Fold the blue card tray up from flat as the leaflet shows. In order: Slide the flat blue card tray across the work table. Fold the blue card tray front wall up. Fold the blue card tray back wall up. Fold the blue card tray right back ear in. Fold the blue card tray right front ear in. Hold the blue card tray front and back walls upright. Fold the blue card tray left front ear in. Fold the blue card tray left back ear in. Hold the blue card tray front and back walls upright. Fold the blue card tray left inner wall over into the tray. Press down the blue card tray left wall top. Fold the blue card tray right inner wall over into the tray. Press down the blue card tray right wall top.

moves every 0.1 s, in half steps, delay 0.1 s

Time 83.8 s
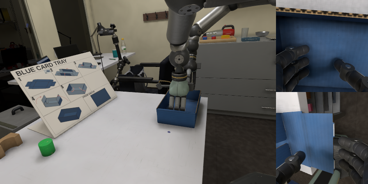C522 R563590476482587455533549581057t500461645i523537646m500536646r477537646e638483525 L536592410499600499538502592042t500530644i523470646m500470646r477470646e528486347

Lt500504501
Lm500498501r500498501
R499498498 Lt500505501
R498498495
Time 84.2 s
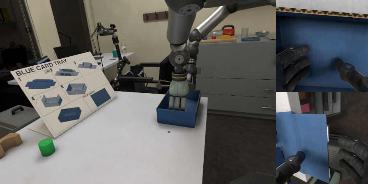C522 R563595476481587454533550580057t500461645i523537646m500536646r477537646e637487524 L536592410499600499538502592042t500530644i523470646m500470646r477470646e528486347

R490496472 Lt500506501
R482492449500502500500t500501500i500499500m500499500r500499500
R484474454504502498500t500502500 Lt500506502i500498501
R490452474507500497500t500507499i500497500m500497500r500497500 Lt500507502m500497501r500497501
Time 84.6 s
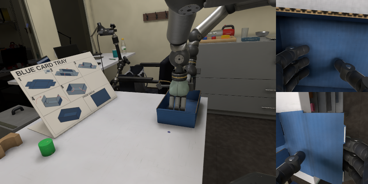C522 R561593469481587455534549580057t500462645i523537646m500536646r477537646e634487524 L536592410499600498538502592042t500531644i523470646m500470646r477470646e528486348

R492434482509500496500t500515497i500492499m500493499r500492499
R490430478511500495500t500518496i500491499m500491499r500490499
R487430471t500519494i500490498m500489498r500488498
R485432465t500512497i500493499m500493499r500493499e479462487 Lt500508501m500497501r500497501
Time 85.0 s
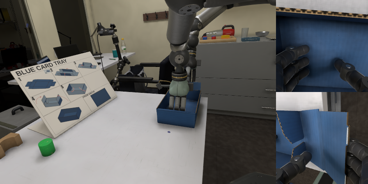C522 R559580464483590461535543583037t500476642i523530646m500530646r477530646e631480523 L536592410499600499538502592043t500531645i523470646m500470646r477470646e528486347

R483440457502500499500t500510498i500490499m500490499r500490499 Lt500508501
R481448452t500504501 Lt500508501
R475456443t500488505i500502502m500502502r500502502 Lt500508502i500497502
R472466438
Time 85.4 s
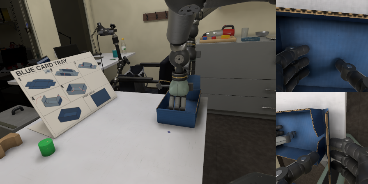C522 R555567455483591462535542584017t500486640i523521645m500521645r477521645e626473520 L536592410499600499538502592045t500532645i523470646m500470646r477470646e528486347

R473480433i500506502m500506502r500506502 Lm500496501r500496501
R472490432i500504501m500504501r500504501 Li500497501
R482496453 Lt500506501m500497501
R495498489i500501500m500501500r500501500
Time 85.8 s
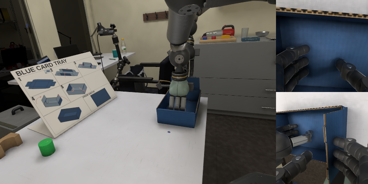C522 R549563441484591462535542584037t500473645i523528647m500528647r477528648e616471514 L536592410499600499538501592046t500533645i523470647m500469647r477469647e528486347

R509498535i500499500m500499500r500499499 Li500496501
R522498574r500498499
R527500591i500498499m500498499r500498499e562492532 Lt500505501
R529502594i500498499m500498499r500498500e563494529
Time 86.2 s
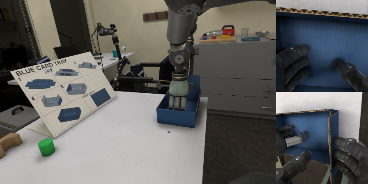C522 R552563451483591461535542584038t500473645i523528647m500528647r477528647e620471517 L536592410499600499538501592046t500533645i523470647m500469647r477469647e528486347

R523508592
R522518593i500499500m500499500r500499500
R516528589499500498500
R511538585496500500500 Li500496501
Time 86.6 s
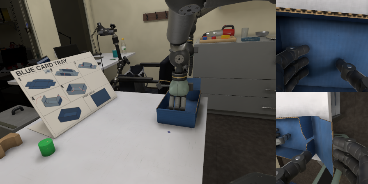C522 R557566472483591461535542584036t500473645i523527647m500527647r477526647e634472523 L536592410499600499538502592046t500533645i523470647m500469647r477469647e528486347

R508558562495500502500 Lt500505501
R504572538495500502500 Li500496500m500498500r500498500
R501550517496500502500
R500518504 Li500496500
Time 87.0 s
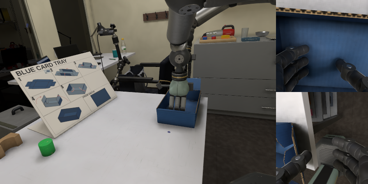C522 R558579484483589457535546582036t500473645i523526647m500526647r477526647e638478525 L536592410499600499538501592046t500532645i523469647m500469647r477469647e528486347

Lt500505501
Lm500499501
Li500497501
Lm500499501
R497498497 Lr500499501
Lt500504500m500500501
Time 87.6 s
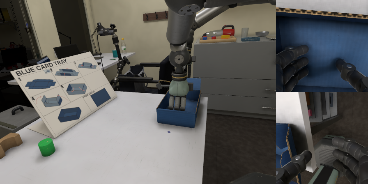C522 R558580485482589457534547582036t500473645i523526647m500526647r477526647e638479525 L536592410499600499538501592046t500533645i523469646m500469646r477469646e528486347

Li500498501
R499500498
hold
Lt500503501
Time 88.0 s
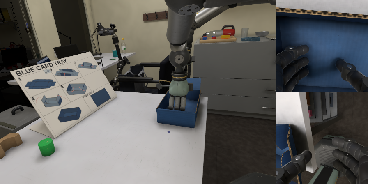C522 R558580484482589457535546582036t500473645i523526647m500526647r477526647e637479525 L536592410499600498538502592046t500533645i523469646m500469647r477469647e528486348

R495504489
R490518472 Lt500502501i500498501
R484514459e470506491
R482486455504500498500e469486490
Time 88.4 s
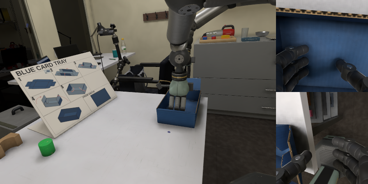C522 R557581482482589457534546582036t500473645i523526647m500526647r477526647e635481524 L536592410499600498538502592046t500533645i523469647m500469647r477469647e528486348

R481460456506500499500t500499500 Lt500502501
R482452455508500499500
R480456450507500497500 Lr500499501
R475466439511500495500 Li500499501
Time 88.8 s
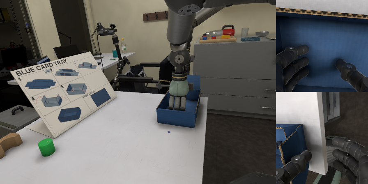C522 R553575472483590460535543583036t500473645i523526647m500526647r477526647e630476522 L536592410499600498538502592046t500533645i523469647m500469647r477469647e528486348

R470478432509500496500t500499500 Lm500501500
R472492432 Lt500501501
R474504437502500499500
R479516448 Lr500499500
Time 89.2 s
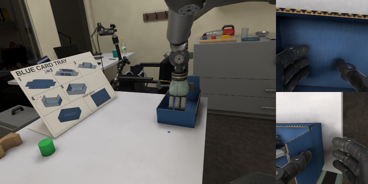C522 R547570459485593465536538585036t500472645i523526647m500526647r477526647e619473516 L536592410499600498538502592046t500533645i523469647m500469647r477469647e528486348

R484526459t500496501i500502500m500502500r500502500 Li500499500
R489534470t500493501
R491538475502500499500t500491502i500502500m500502500r500502500 Lt500501500
R491540480507500497500t500490501i500503500m500503500r500503500 Lr500501500
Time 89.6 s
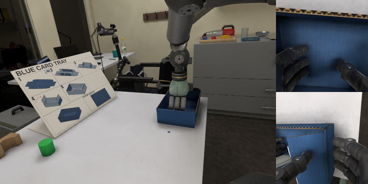C522 R543575450485593466536537585036t500474644i523527647m500527647r477528647e611477512 L536592410499600499538501592045t500532645i523469647m500469647r477469647e528486347

R492538482516500493500t500491501
R493532484526500489500 Li500500501
R494528485530500489500t500499500i500499500m500499500r500499500e433490433
R498522490526500490500t500508498i500496499m500496499r500496499e443488436
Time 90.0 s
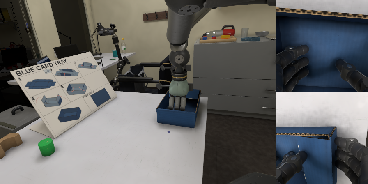C522 R542584446490597476538526589049t500464645i523530647m500530647r477531647e601479503 L536592410499600499538502592045t500533645i523469646m500469647r477469647e528486347

R499518494521500493500t500509498e458496449
R500514500513500494500t500508499i500495499m500495499r500495499e476504471 Lt500500501
R501514502507498497500i500495499m500494499r500495499
R502512504509498496500t500506499i500494499r500494499 Lt500499500
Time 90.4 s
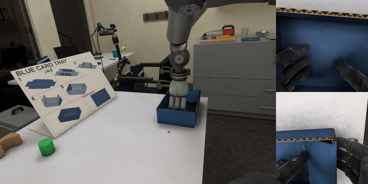C522 R542587446496600492539509592044t500469644i523530646m500530646r477530646e592477493 L536592410499600499538502592045t500533645i523469647m500470646r477469646e528486348

R502510504515500494500t500506499i500494499m500494499r500494499
R501508502518500492500t500507499i500494500m500495500r500495500 Lt500499500
R502506504518500492500t500507499i500494500m500494500r500495500
R504504509515500494500t500507499i500494499m500494499r500494499
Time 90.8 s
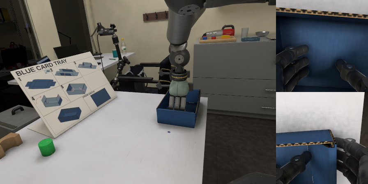C522 R542589447501600501538498592034t500474643i523525646m500525646r477525646e588477487 L536592410499600499538502592045t500533645i523469647m500470647r477469647e528486347

R506502513509500496500t500508499i500493499m500493499r500493499
R504502509506500499500t500509498i500494499m500494499
Rt500510498r500496500 Lt500498500i500501500
R502500504498500501500t500511497i500496500m500496500r500496500
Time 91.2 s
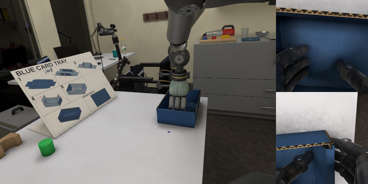C522 R543590448504600509538490592024t500477643i523519645m500519645r477519645e585477483 L536592410499600499538502592045t500533645i523469647m500470647r477469646e528486348

R502500505490500502500t500512497i500495499m500495499r500495499
R502500505481500506500t500512496i500493498m500494498r500494498
R505498507474500511500t500513495i500493498m500493498r500493498 Lm500499501
R505498507473502512500t500514495 Li500500501
